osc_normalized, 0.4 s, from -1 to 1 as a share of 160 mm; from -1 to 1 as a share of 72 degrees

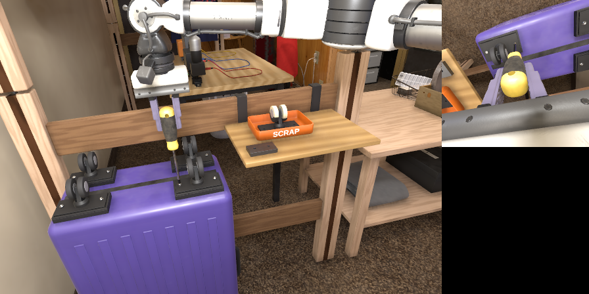R 885 -143 847, -1 0 -100, 88 47 -1, 32. Base. Camera 568 364 1101, 32 -82 -48, -94 -32 -7

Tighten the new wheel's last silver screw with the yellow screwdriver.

[-0.026, 0.001, 0.000, -0.002, -0.002, -0.699, 0.57, 0.000, 0.000, 0.000]
